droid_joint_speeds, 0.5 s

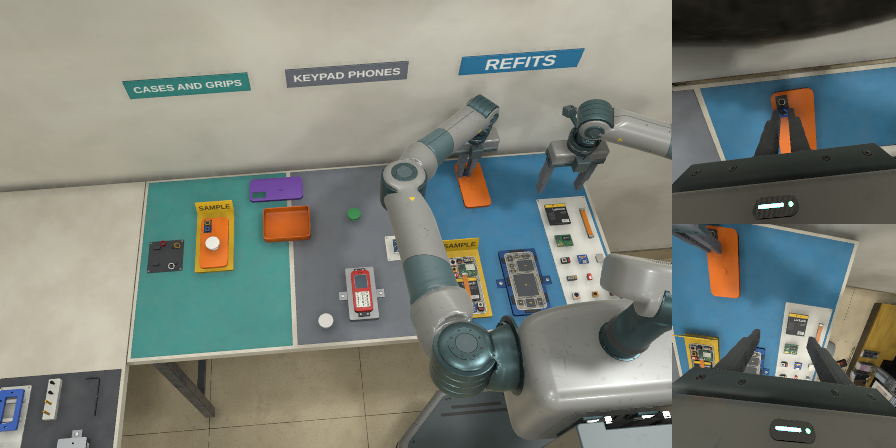R joints 82 34 -77 108 -94 100 -107, 577 -150 158, 0 -1 -100, -1 -100 1, 88. L joints 80 10 -90 59 -98 83 -128, 735 43 24, 0 0 -100, 4 -100 0, 15. Torso joints 742. Base. Camera -218 463 1418, 50 -2 -86, -8 -100 -2

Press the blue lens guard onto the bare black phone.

[0.01, 0.00, 0.01, 0.00, 0.01, 0.01, 0.00, 0.32, 0.02, 0.00, 0.00, 0.01, 0.01, 0.02, -0.01, 0.78, 0.000, 0.000, 0.000, 0.000]
